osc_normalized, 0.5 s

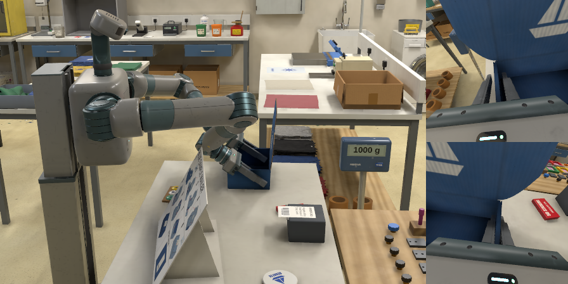R 613 12 831, 80 -14 -58, -17 -99 0, 10. L 655 251 840, 82 -14 -56, -17 -99 -1, 30. Base. Camera 308 -1781 1617, 6 94 -33, 100 -7 -2

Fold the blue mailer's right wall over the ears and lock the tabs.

[0.006, -0.002, -0.040, 0.000, 0.000, 0.000, 0.87, -0.214, 0.309, 0.385, 0.102, 0.578, -0.002, 0.53, -0.002, 0.000, -0.001]
